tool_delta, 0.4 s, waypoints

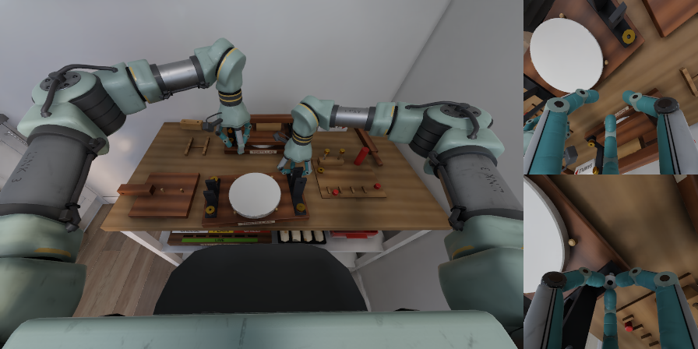R 114 496 427, -6 100 -1, 92 5 38, 18, tips 0 -17 132, 14 8 133, -15 8 132. L -80 381 445, 1 100 -1, -99 1 17, 40, tips 0 28 146, 25 -14 147, -24 -14 146. Base. Camera 555, 0 77 64, 100 0 0

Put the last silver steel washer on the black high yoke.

R500501501500500500492t500503498i495497497m505499498 L500500500500500500501t500500500i501500500m499500500 B500500500
